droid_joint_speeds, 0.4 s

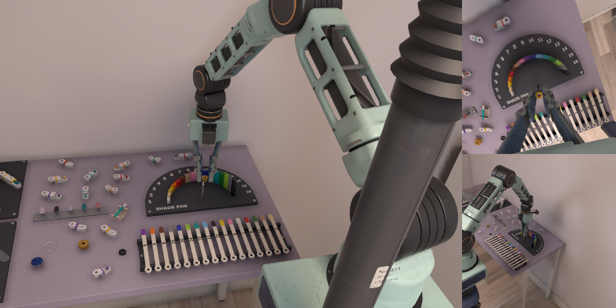R joints -12 51 5 89 -6 40 30, 563 151 887, 0 0 -100, -17 -98 0, 17. Torso joints 438. Base. Camera -345 382 1626, 77 -25 -58, -25 -96 9

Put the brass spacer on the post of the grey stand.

[-0.01, 0.03, 0.00, -0.02, 0.00, -0.01, 0.01, 0.93, 0.000, 0.000, 0.000, 0.000]
